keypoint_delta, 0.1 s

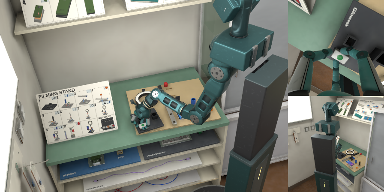R -114 1327 1343, -19 98 2, 95 18 26, 29, tips 0 -20 151, 20 12 152, -22 13 152. Base. Camera 1375, -4 64 77, 100 7 0

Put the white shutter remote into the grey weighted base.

R499502498514502503485496495t500500500i495497498m507497498 B500500500
